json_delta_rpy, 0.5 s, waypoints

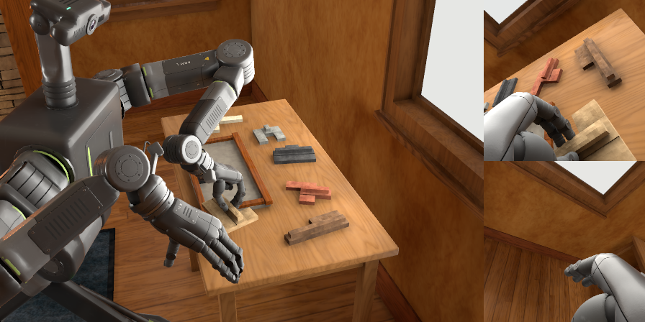R 409 -297 296, 0 0 -100, 100 0 0, 96, tips 15 -12 123, 21 106 124, 4 106 125, -13 107 122, -28 104 102. L 370 120 99, 1 -1 -100, -78 -63 0, 11, tips 15 -34 124, 23 -60 125, 6 -60 124, -10 -42 56, -22 -42 51. Base. Camera 602 -919 910, -15 83 -54, 99 15 -4

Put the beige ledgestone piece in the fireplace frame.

{"right": {"position": {"x": -0.2, "y": -0.7, "z": 0.5}, "rotation": {"roll": 0.0, "pitch": -0.1, "yaw": 0.0}}, "left": {"position": {"x": -20.0, "y": 78.5, "z": 0.2}, "rotation": {"roll": 0.0, "pitch": 0.2, "yaw": 34.1}, "grip": 0.00, "thumb": {"thumb_x": 1.9, "thumb_y": -17.9, "thumb_z": -6.7}, "index": {"index_x": -1.3, "index_y": 7.7, "index_z": -2.8}, "middle": {"middle_x": -0.5, "middle_y": 9.1, "middle_z": -4.1}, "ring": {"ring_x": -0.2, "ring_y": -0.2, "ring_z": -0.1}, "little": {"little_x": 0.7, "little_y": 0.8, "little_z": 0.6}}, "base": {"forward": -0.1, "left": 0.1, "turn_left": 0.0}}
